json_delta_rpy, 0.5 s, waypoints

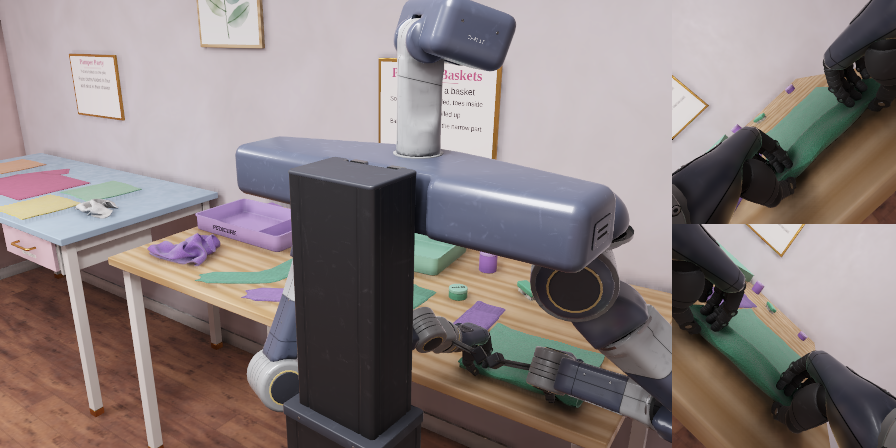R 413 -86 21, 35 5 -93, 91 23 35, 17, tips 15 32 124, 21 64 126, 4 63 126, -13 62 122, -28 63 109. L 403 74 22, 35 -1 -94, -93 12 -35, 12, tips 15 -33 124, 21 -60 126, 4 -61 125, -13 -61 122, -28 -63 109. Base. Camera -668 -458 751, 71 62 -32, 65 -76 -2

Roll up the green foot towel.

{"right": {"position": {"x": -0.1, "y": -0.8, "z": -2.3}, "rotation": {"roll": 0.0, "pitch": 0.1, "yaw": -0.1}, "grip": 0.00, "thumb": {"thumb_x": 0.1, "thumb_y": 6.4, "thumb_z": 0.1}, "index": {"index_x": 0.1, "index_y": -9.1, "index_z": -0.7}, "middle": {"middle_x": -0.1, "middle_y": -9.1, "middle_z": -0.7}, "ring": {"ring_x": -0.1, "ring_y": -10.0, "ring_z": 0.2}, "little": {"little_x": 0.6, "little_y": -9.5, "little_z": 0.0}}, "left": {"position": {"x": -0.5, "y": 0.2, "z": -2.0}, "grip": 0.00, "thumb": {"thumb_x": 0.1, "thumb_y": -7.0, "thumb_z": 0.5}, "index": {"index_x": -0.6, "index_y": 6.3, "index_z": -0.6}, "middle": {"middle_x": 0.0, "middle_y": 8.9, "middle_z": -0.3}, "ring": {"ring_x": 0.9, "ring_y": 10.5, "ring_z": -0.7}, "little": {"little_x": -0.1, "little_y": 9.5, "little_z": 0.0}}, "base": {"forward": 0.0, "left": -0.2, "turn_left": 0.0}}
